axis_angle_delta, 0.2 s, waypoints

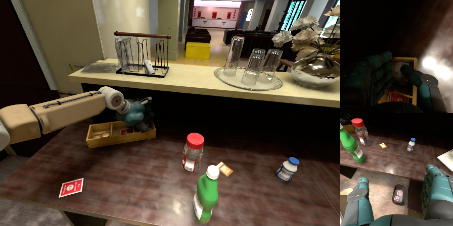R 590 -307 950, 56 50 -66, 71 -71 6, 156, tips 0 -96 181, 43 93 184, 14 93 184, -14 93 184, -43 93 184. L 699 458 840, 62 8 -78, -39 -83 -39, 22, tips 0 26 181, 43 -22 184, 14 -22 184, -14 -22 184, -43 -22 184. Camera 320 -49 1317, 62 55 -56, 68 -73 3

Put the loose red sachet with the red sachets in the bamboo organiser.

right position: 0.0 0.0 0.0; rotation: -0.06 -0.99 -0.16 0.1
left position: -0.5 -0.4 0.7; rotation: 0.72 -0.66 -0.22 2.3; gripper: 2.3; thumb: 0.0 0.0 0.0; index: 0.0 0.0 0.0; middle: 0.0 0.0 0.0; ring: 0.0 0.0 0.0; little: 0.0 0.0 0.0
